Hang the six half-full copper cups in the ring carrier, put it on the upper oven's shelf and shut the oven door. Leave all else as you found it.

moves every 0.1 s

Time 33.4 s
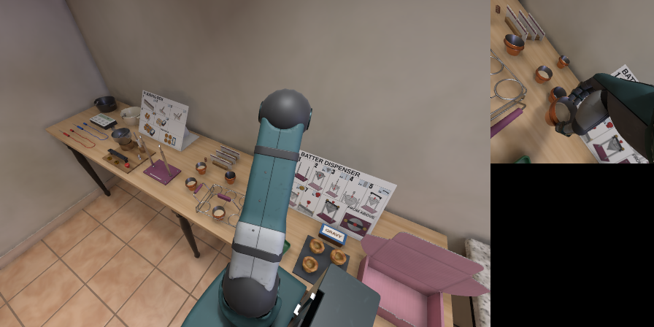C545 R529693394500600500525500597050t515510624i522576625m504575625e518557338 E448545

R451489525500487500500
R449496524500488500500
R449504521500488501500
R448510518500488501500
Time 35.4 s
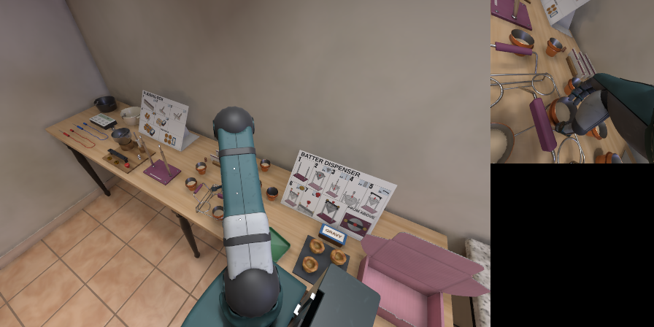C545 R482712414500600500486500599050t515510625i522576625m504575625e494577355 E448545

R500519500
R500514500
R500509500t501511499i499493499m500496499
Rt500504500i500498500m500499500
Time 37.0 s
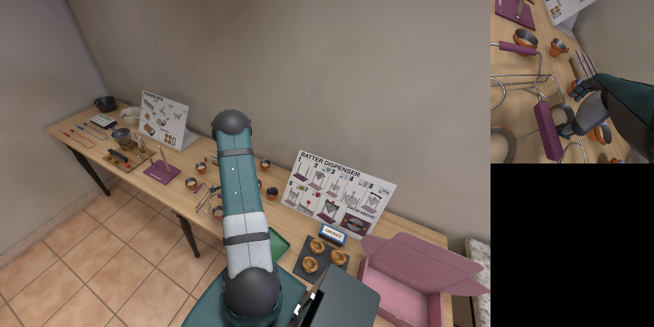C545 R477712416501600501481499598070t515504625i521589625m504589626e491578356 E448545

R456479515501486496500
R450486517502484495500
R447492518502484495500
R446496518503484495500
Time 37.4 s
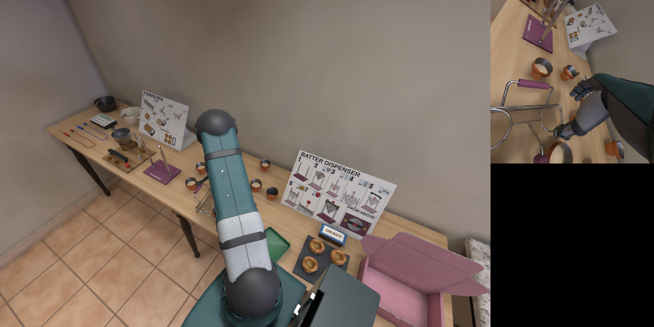C545 R458705423508600504459500591072t515503624i521590625m504590626e482577353 E448545

R446498517503484495500
R447500517503485496500
R450502516503487496500
R457505513503489497500
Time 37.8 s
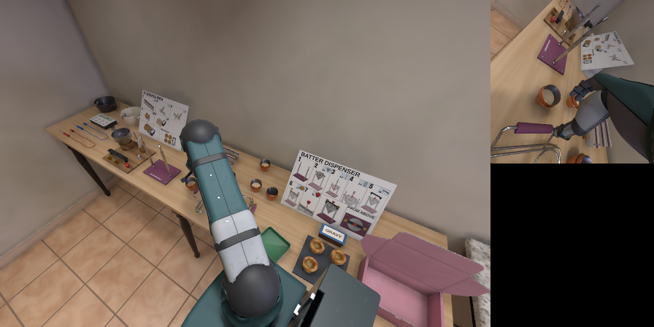C545 R435705431514598511439500579072t515503624i521590625m504590626e472585354 E448545

R470507509502492498500
R483508505502495499500
R493506501
R497503500
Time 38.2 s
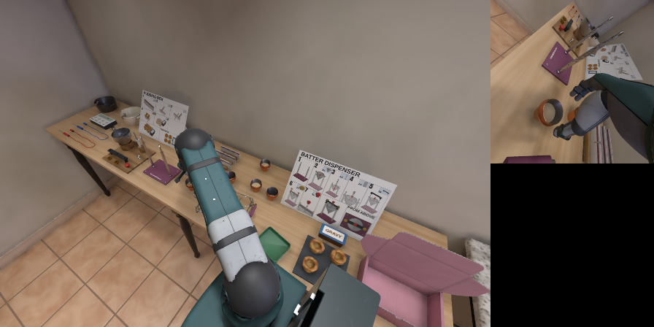C545 R427708434515598514433500574072t515503624i521590625m504590626e468591354 E448545

hold
hold
hold
R499509499
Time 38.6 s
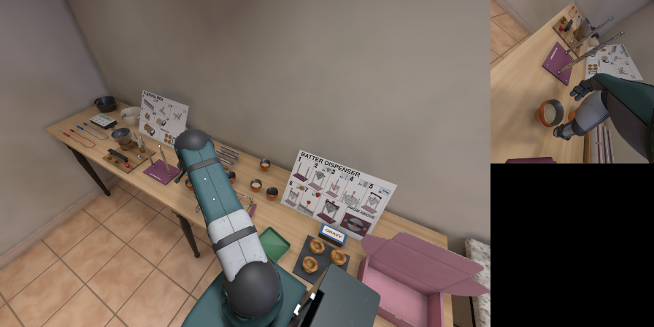C545 R427708434515598514433500574072t515503624i521590625m504590626e468592354 E448545

R498518499t500505500i500495500m500495500
R498523500
R498524500t500505500i500495500m500495500
R499520500t500504500i500495500m500495500
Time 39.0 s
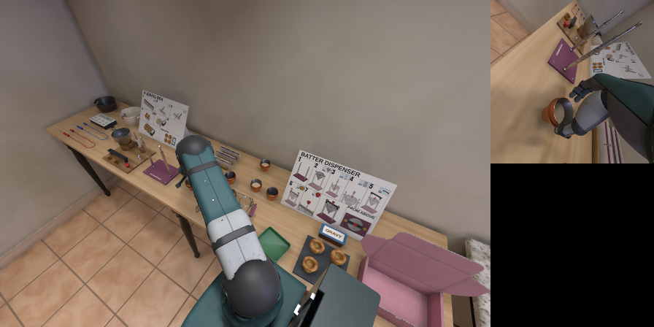C545 R426718434515598514433500574063t515508624i521585625m504585626e466599356 E448545

R500512500500500500500t500504500i500495500m500495500
R500505500t500504500i500495500m500494500
Rt500504500i500495500m500494499
Rt500499500i500495500m500494499
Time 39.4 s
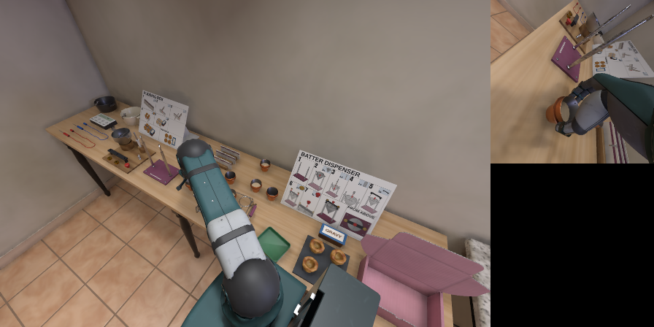C545 R426721434515598514433500574053t515511625i521580626m504579626e466602357 E448545

Rt500501500i500499500m500499500
Rt500507500i500498500m500499500
Rt500513499i500495499m500498499
R501499500t501515499i500493499m500496499
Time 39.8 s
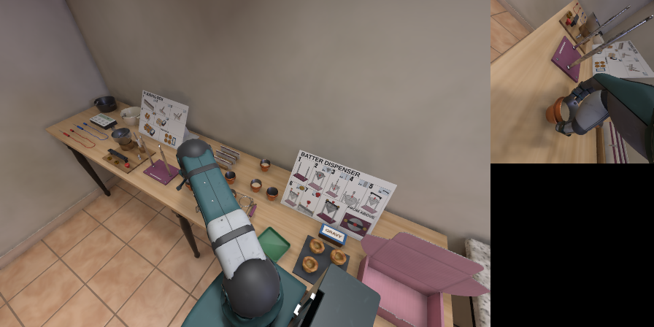C545 R426721434515598514433500574051t515512625i521578625m504578626e466602357 E448545

R504492497t501513499m500495499
R507482494t501514499i499491499m500492499
R512469489500501500500t501514498
R517460485
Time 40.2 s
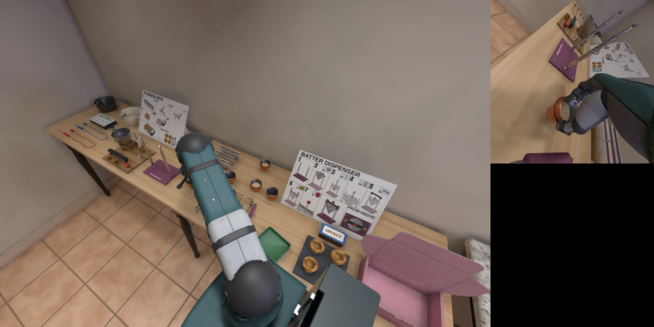C545 R429714431515598514433499575050t516513625i521577625m504577626e468593355 E448545

R520455483499502500500
R522453482499502500500
R525455481499503500500
R529458479499503500500
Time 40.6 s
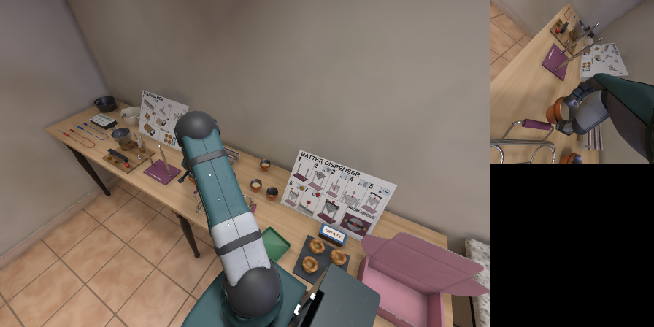C545 R438694423515598514436499577050t516513624i521577625m504577626e474572347 E448545

R534465476499504499500
R539474474499505499500
R543486472499506500500
R546496470500506500500
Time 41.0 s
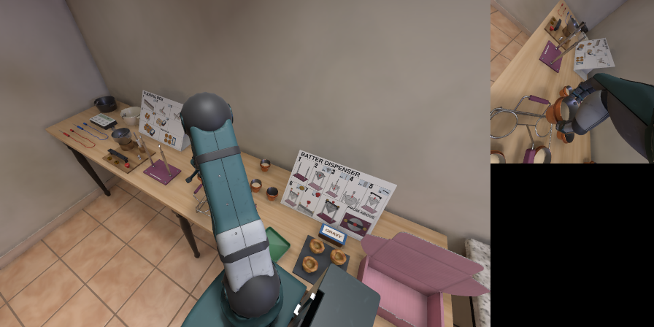C545 R454683412516598512442499581050t516513624i521577625m504577626e483558337 E448545

R546499469500507499500
R545499467499507499500t499514498i500492499
R542502465499507499500
R539509464499506499500
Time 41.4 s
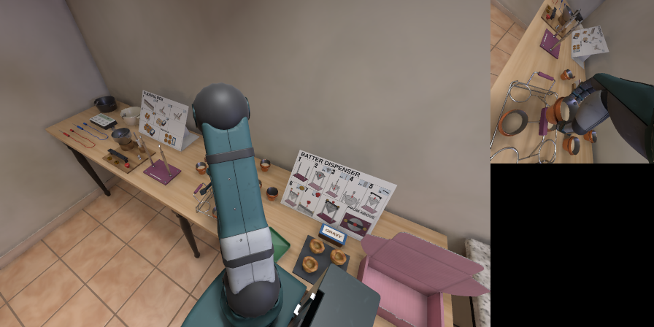C545 R473683397518598511450499587050t515512624i521577625m504577626e491551331 E448545

R533522466499506499500
R527533468499505500500
R520538473500504500500
R515536478
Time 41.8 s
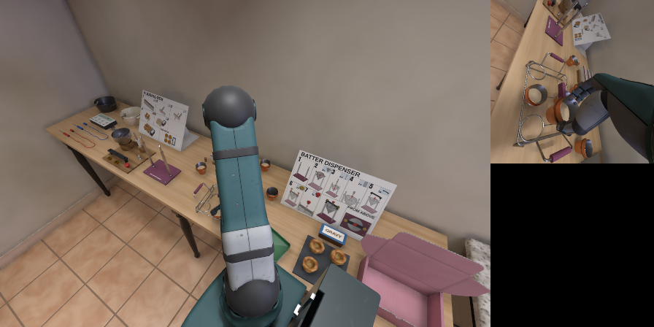C545 R484695383518598509457500590050t515512624i521577625m504577626e493556339 E448545

R510527485500501499500
R507517490499501500500
R504509495
R502504498500500500500
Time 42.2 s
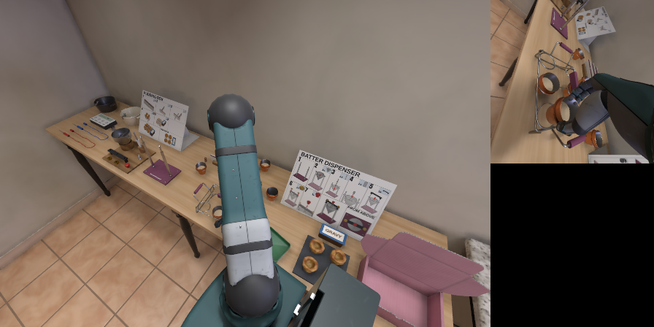C545 R487704378519598508458500591050t515512624i521577625m504577626e493564346 E448545

hold
hold
hold
R500507500t501515499
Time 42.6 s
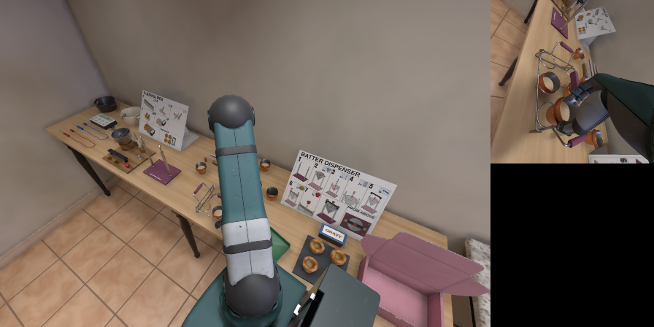C545 R487705378519598509458500591050t515512624i521577625m504577626e493564346 E448545

R499515500
R499520499
R499521499
R500521500
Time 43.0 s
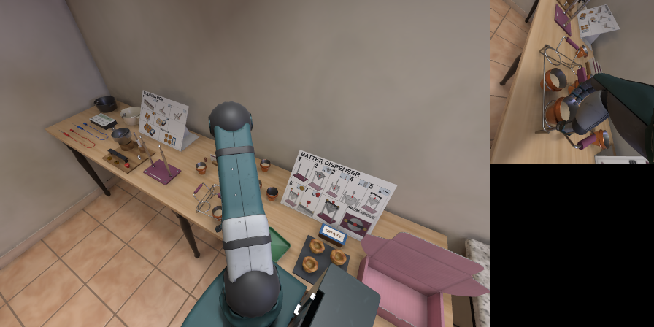C545 R487713377519598508458500591050t515512625i521577625m504577626e492572352 E448545

R500519500
R500515500
R500510499t501511499i500494499m501495499
Rt500504500i500498500m500498500
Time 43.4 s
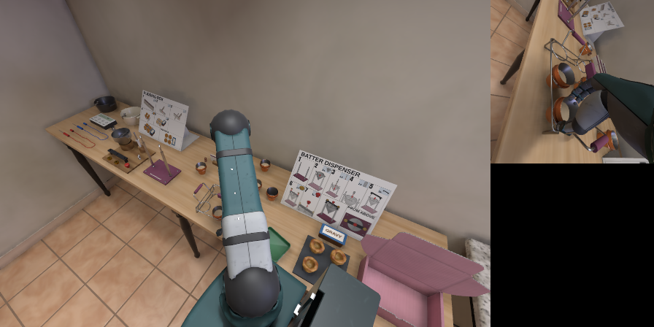C545 R487719378519598509458500591050t515512625i521577625m504577626e491579356 E448545

Rt500499500i500501500m500501500
R500503500t500497500i500503500m500503500
Rt500495500i500505500m500505500
Rt500495500i500508500m500508500
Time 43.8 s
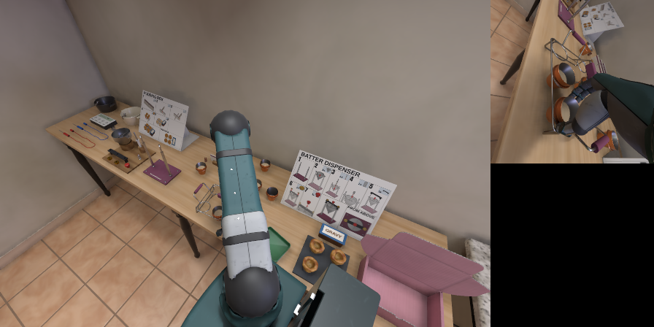C545 R487720378519598509458500591057t515509625i521580625m504580626e491580357 E448545

Ri500507500m500505499
Rt501498499i500504500
Ri500500501
Rt501499500i500498500
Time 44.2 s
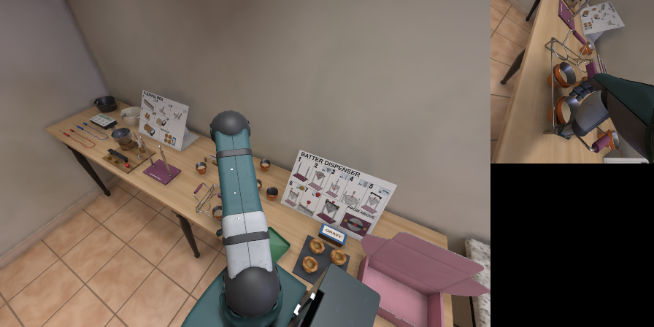C545 R487720378519598509458500591065t515506624i521587626m504585625e491580357 E448545

Rt500501500
hold
hold
R501490500
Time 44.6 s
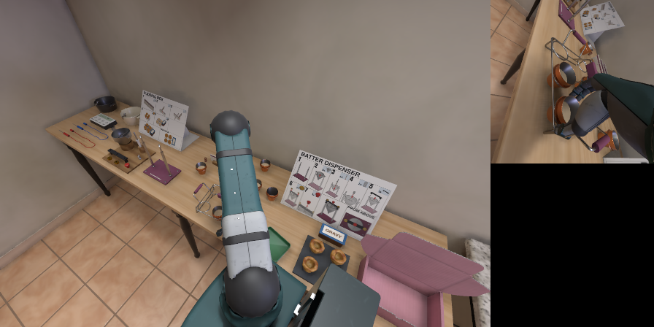C545 R487720378519598509458500591064t515506624i521584625m504585625e491580357 E448545

R502480502500501501500t500495500i500506500m501505500
R508472507499506502500t500497500
R516468514499510504500m500504500
R522477523499514505500
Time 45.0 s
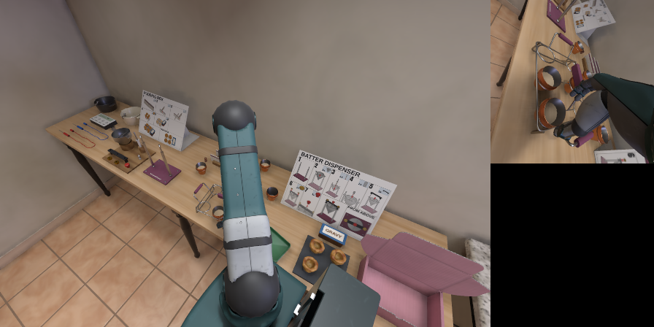C545 R490709381516598507466499594071t515504624i521590625m504590625e495568350 E448545

R527489530498516506500
R528495539499516506500
R527496546499515505500
R526496549500512504500
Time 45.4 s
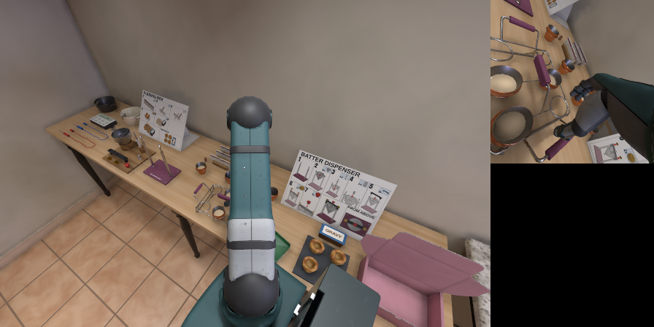C545 R501705397508600501489500599072t515504624i521590625m504590625e504567349 E448545

R524497550500510504500
R522498550500510504500
R521499550500509503500
R520502546501507503500
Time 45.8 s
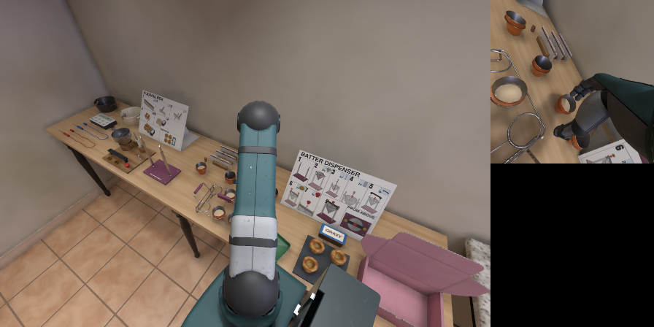C545 R510704419503600499504501600072t515504624i521590625m504590625e509572353 E448545

R517505539501506502500
R512508526501504501500
R506508514501502501500
R502506506
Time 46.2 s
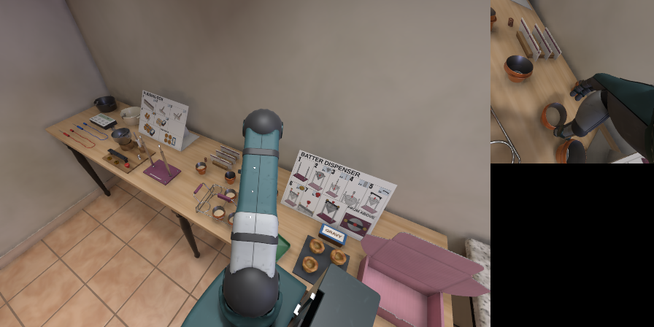C545 R515707431500600500510500599072t515504624i521590625m504590625e511579357 E448545

hold
R500501500
R500501500500500500500
hold
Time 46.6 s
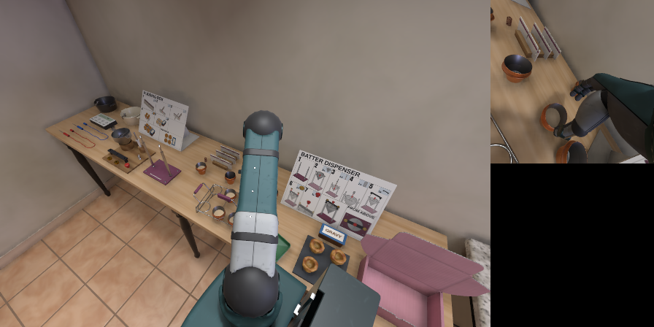C545 R516708432500600500511500599072t515504624i521590625m504590625e512580358 E448545

hold
R500508499
R500518499t500507500i500495500m500495500
R499524500
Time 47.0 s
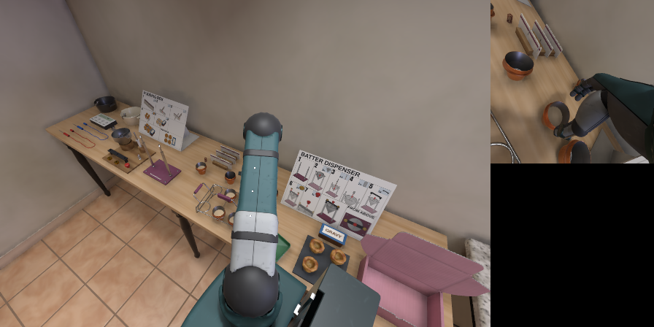C545 R516712432500600500511500599069t515505624i521589625m504589625e512583359 E448545

R499524500t500507500i500495500m500495500
R500519499t500506500i500495500m500495500
R500511500i500495500m500495500
R500505500t500499500i500495500m500495500
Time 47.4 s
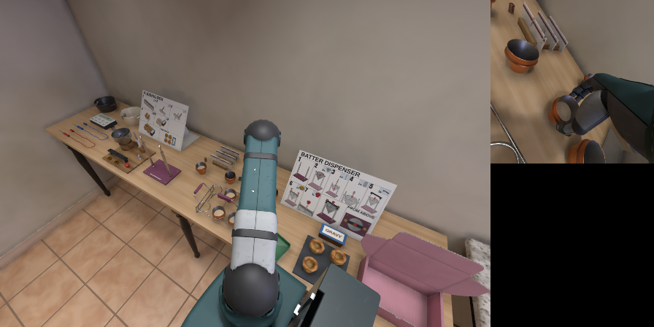C545 R515720432500600500511500599055t515513624i521582625m504582625e512590362 E448545

Ri500495500m500495500
Ri500501500m500495500
Ri500502500m500495500
Rt500503500i500498500m501500500
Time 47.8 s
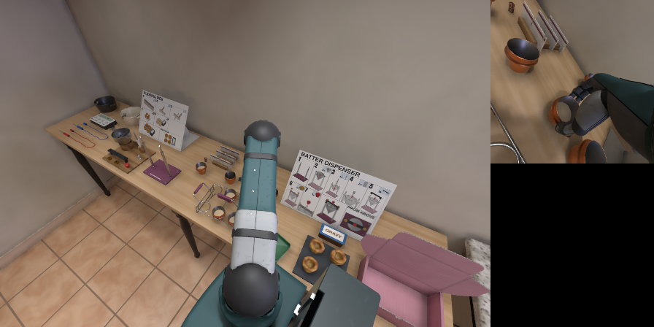C545 R515721432500600500510500599054t515510624i521581625m504577625e512590362 E448545

Rt500509500i500494500m500499500
R500499500t501514499i500491499m500497499
R499492500t501514499i500492499m500495499
R498483500t501514499i500491499m500494499
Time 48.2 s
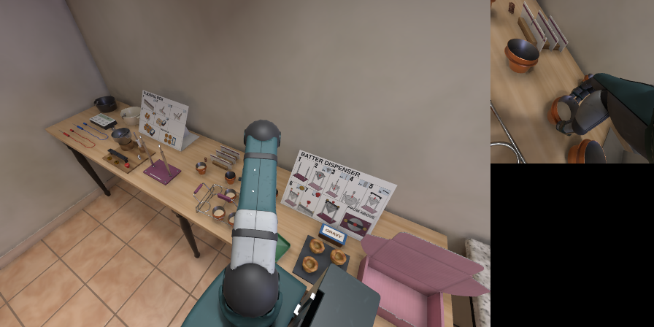C545 R515720431500600500510500599050t515513624i521578625m504578625e512589361 E448545

R493472499500498500500
R485465498500497500500i499491499
R473468497500495500500
R462475497500493500500
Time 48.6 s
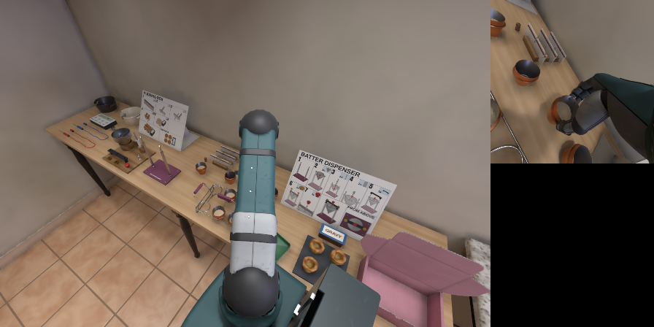C545 R509707431500600500506500600050t515513624i521578625m504578626e508578357 E448545

R454485496500491500500
R451492494500490500500
R449495492499490500500
R449495491499490500500
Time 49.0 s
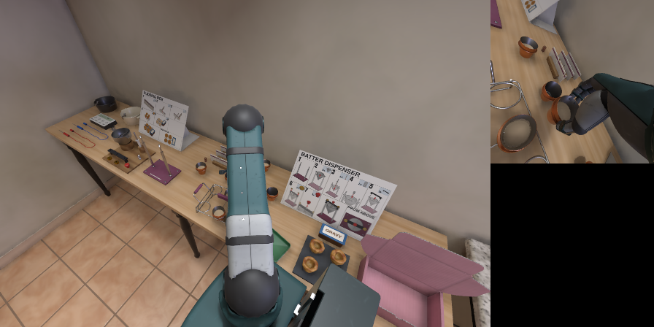C545 R488702428500600500491500600050t515513624i521578625m504578626e498574354 E448545

R450495489500491500500
R452496488500491501500
R458500489500492501500
R465505490500493500500
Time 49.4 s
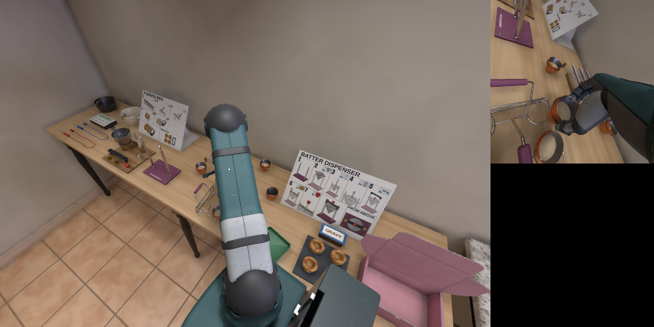C545 R469701424500600500478500598050t515513624i521578625m504578626e489573352 E448545

R478508494
R489508497500498500500
R495505498
R498502499
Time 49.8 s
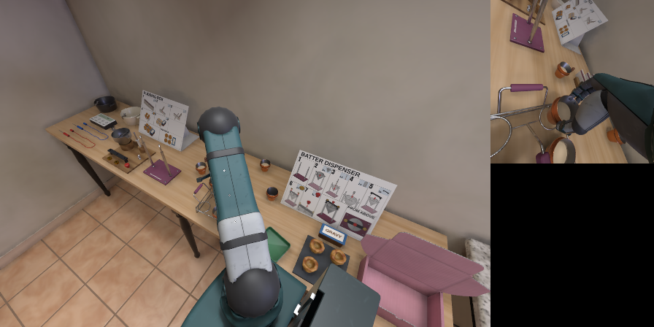C545 R463704422500600500474500596050t515513624i521578625m504578626e485575352 E448545

hold
hold
hold
R500507501
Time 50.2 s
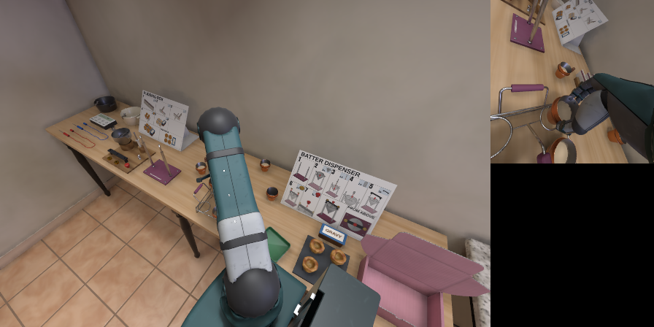C545 R462704422500600500474500596050t515513624i521578625m504578626e485575353 E448545

R500515501500501501500t500514498i500491499m501494498
R500520501
R500521501
R500521500
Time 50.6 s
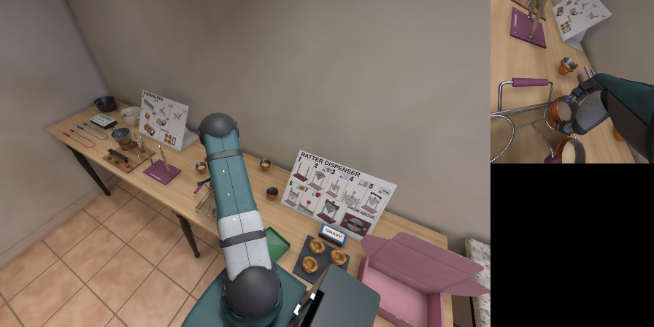C545 R462712422500600500475500597050t515513624i521578625m504578625e484582356 E448545

R500519500
R500514500
R500509500t500510499i500493499m500495499
Rt500504500i500498500m500498500
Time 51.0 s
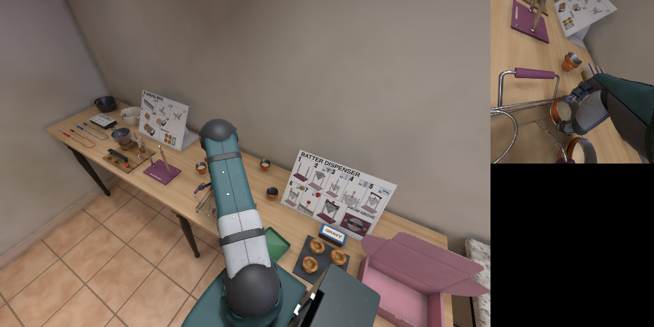C545 R462719422500600500475500597050t515513624i522578625m504578625e483587358 E448545

R500501500t500499500i500501500m500501500
Rt500497500i500503500m500504500
Rt500495500i500505500m500506500
Ri500506500m500506500
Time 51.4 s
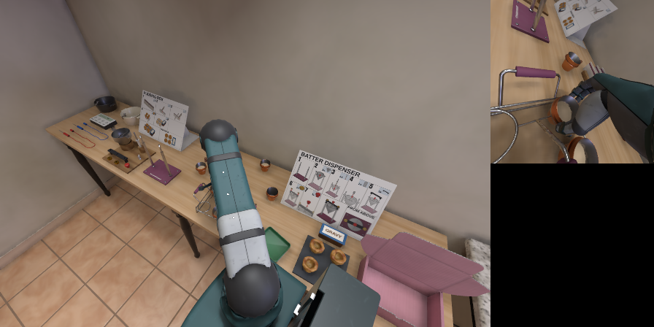C545 R462719422500600500475500597057t515509624i522581625m504581626e483587359 E448545

Rt500499500i499504500
hold
hold
hold
